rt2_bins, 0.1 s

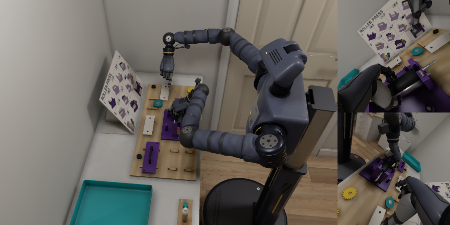R 559 -365 985, 0 0 -100, -10 99 0, 69, tips 15 -11 123, 15 104 124, 6 43 74, -10 40 66, -21 39 60. L 469 -173 915, 0 -2 -100, -99 -12 0, 46, tips 15 -16 124, 24 -77 125, 6 -77 125, -10 -40 66, -21 -40 59. Base. Camera 293 947 2147, 14 -67 -73, -98 -20 0

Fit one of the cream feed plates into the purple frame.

0 128 128 128 128 128 128 69 128 129 128 128 127 128 128 128 128 128 128 128 128 128 128 128 128 128 128 128 128 133 128 128 128 128 128 128 128 128 128 128 128 128 128 128 128 128 128 128
